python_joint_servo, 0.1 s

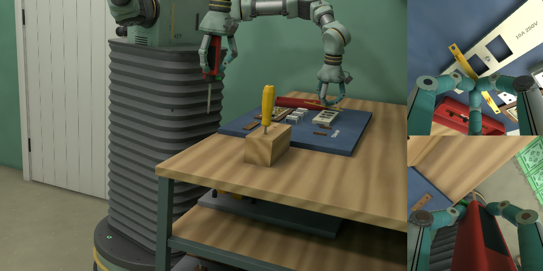R joints 113 46 -104 104 -111 112 -19, 471 -253 1017, -5 -4 -100, -78 -62 6, 37, tips 0 -23 144, 24 12 146, -27 11 146. L joints 102 37 -122 85 -105 87 -64, 544 283 865, -6 9 -99, 13 -99 -10, 3, tips 0 10 133, 9 -5 133, -8 -5 133. Torso joints 331. Base. Camera 1322 -1196 1180, -65 71 -27, 72 69 6
right.servo_j([1.964, 0.800, -1.813, 1.821, -1.929, 1.963, -0.334])
right.gripper.move(0.037)
right.move_thumb(0.000, -0.023, 0.144)
right.move_index(0.024, 0.012, 0.146)
right.move_middle(-0.027, 0.011, 0.146)
left.servo_j([1.782, 0.648, -2.121, 1.489, -1.824, 1.515, -1.121])
left.gripper.move(0.003)
left.move_thumb(0.000, 0.010, 0.133)
left.move_index(0.009, -0.005, 0.133)
left.move_middle(-0.008, -0.005, 0.133)
torso.move(0.331)
base.move(0.000, 0.000, 0.000)

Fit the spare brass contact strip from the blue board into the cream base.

right.servo_j([1.966, 0.799, -1.813, 1.820, -1.929, 1.964, -0.335])
right.gripper.move(0.022)
right.move_thumb(0.000, 0.002, 0.131)
right.move_index(-0.011, -0.005, 0.123)
right.move_middle(0.012, -0.007, 0.121)
left.servo_j([1.782, 0.651, -2.099, 1.590, -1.850, 1.567, -0.693])
left.gripper.move(0.000)
left.move_thumb(0.000, 0.002, 0.127)
left.move_index(-0.002, 0.001, 0.124)
left.move_middle(0.003, 0.002, 0.123)
